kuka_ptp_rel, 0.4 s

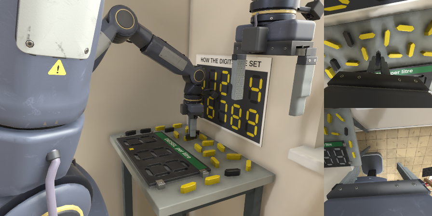R joints -24 13 -5 91 -18 83 22, 422 -170 277, 0 0 -100, 0 -100 0, 110. L joints 4 48 -4 72 -19 59 -12, 580 276 43, 0 -1 -100, -26 -97 1, 13. Torso joints 536. Base. Camera 102 -439 360, 42 87 -25, 90 -44 0

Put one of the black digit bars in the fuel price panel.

R: PTP_REL {A1 0.01, A2 0.07, A3 0.00, A4 -0.07, A5 0.01, A6 0.01, A7 -0.01}
L: PTP_REL {A1 -7.05, A2 -10.56, A3 -2.49, A4 20.35, A5 -1.10, A6 -8.07, A7 12.39}
L: GRIP(0.0)
